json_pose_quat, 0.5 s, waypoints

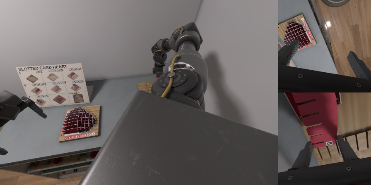R 237 -779 80, -3 -1 -100, -49 87 0, 55. L 454 -57 394, 0 0 -100, 0 100 0, 110. Base. Head -66 49. Camera 82 -72 730, 27 -60 -75, -91 -41 0
{"right": {"position": [0.237, -0.779, 0.080], "rotation": [0.018, 0.254, -0.967, 0.003], "gripper": 0.055}, "left": {"position": [0.454, -0.057, 0.394], "rotation": [0.000, 0.000, -1.000, -0.001], "gripper": 0.110}, "base": [0.000, 0.000, 0.000], "head": [-1.144, 0.855]}

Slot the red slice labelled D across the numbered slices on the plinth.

{"right": {"position": [0.273, -0.725, 0.101], "rotation": [0.024, 0.453, -0.891, -0.002], "gripper": 0.053}, "left": {"position": [0.454, -0.056, 0.394]}}
